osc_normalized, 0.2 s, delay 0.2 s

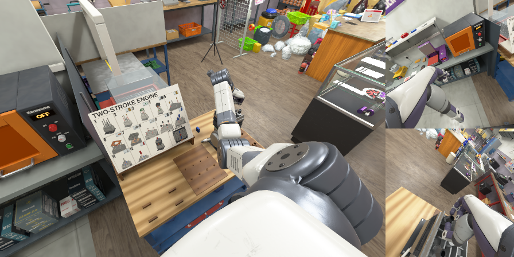R 470 -682 242, 0 1 -100, -23 -97 -1, 11, tips 18 28 107, 17 65 108, 7 44 67, -10 42 59, -22 41 54. L 395 466 515, 0 -17 -98, -100 -1 0, 96, tips 15 12 123, 21 -106 124, 4 -106 125, -13 -107 122, -28 -104 102. Base. Head -44 47. Camera 107 -55 817, 49 -48 -73, -70 -72 0

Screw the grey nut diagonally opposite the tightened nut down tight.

[0.007, 0.000, -0.001, 0.000, 0.000, 0.617, 0.78, -0.001, 0.007, 0.000, 0.000, 0.000, 0.000, 0.000, -0.005, 0.007, 0.001, 0.001, 0.007, -0.003, 0.000, 0.007, 0.000, 0.000, 0.000, 0.000, 0.000, 0.000, -1.00, 0.000, 0.000, 0.000, 0.000, 0.000, 0.000, 0.000, 0.000, 0.000, 0.000, 0.000, 0.000, 0.000, 0.000, 0.000, 0.000, 0.000, 0.000, 0.000, 0.000]
